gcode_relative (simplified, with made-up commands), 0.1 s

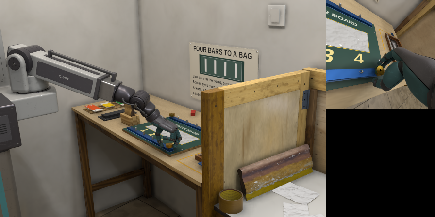R 463 -434 39, -2 0 -100, 81 -59 -2, 41, tips 15 20 122, 24 75 123, 6 75 123, -9 31 78, -18 32 70. Base. Camera -360 -1633 645, 53 79 -29, 82 -57 -4

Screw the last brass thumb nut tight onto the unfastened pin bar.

G91 G1 X-0.3 Y0.0 Z0.0 A0.3 B-0.5 C10.4 S40.7
